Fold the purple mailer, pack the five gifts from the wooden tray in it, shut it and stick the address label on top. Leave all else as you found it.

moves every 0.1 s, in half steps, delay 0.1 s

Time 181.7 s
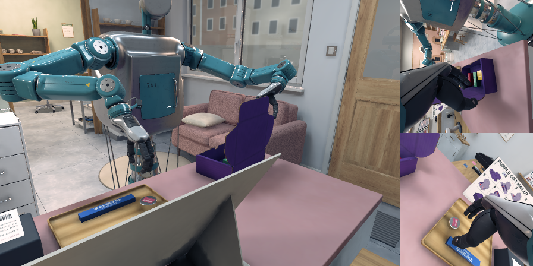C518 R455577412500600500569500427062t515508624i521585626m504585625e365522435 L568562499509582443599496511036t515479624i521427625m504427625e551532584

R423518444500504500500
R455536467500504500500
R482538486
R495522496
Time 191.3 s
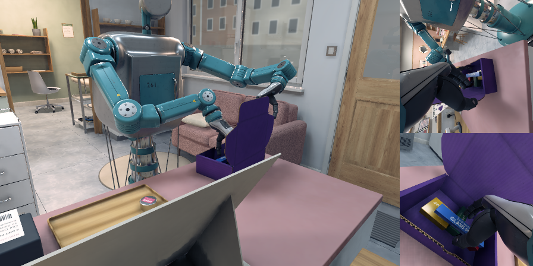C518 R526592470500600500576500436061t515508624i521584626m504585626e440554457 L568562499509582443599496511036t515479624i521427625m504427625e551531584

R494442500
R484430502e505476481
R465438484497498501500
R441462453493496506500
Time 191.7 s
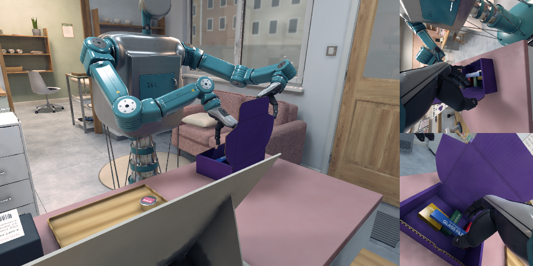C518 R523579469500600499577499436061t515508624i521585626m504585626e440550453 L568562499509582443599496511036t515479624i521427625m504427625e551531584

R425484428490494509500
R420492419490494509500
R420494419491494507500e418484446
R421496417490494509500e416478452
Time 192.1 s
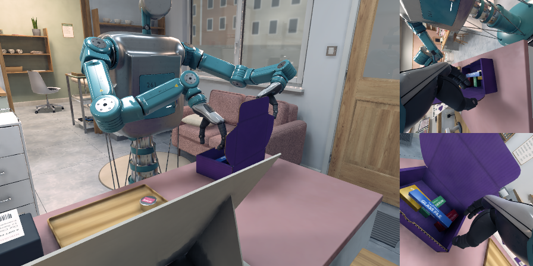C518 R508576454496600493579499439061t515508624i521585626m504585626e429549444 L568562499509582443599496511036t515479624i521427625m504427625e551531584

R424498414490496509500e415474460
R426500415491496507500e413472465
R424504414490494509500
R424504414488494508500
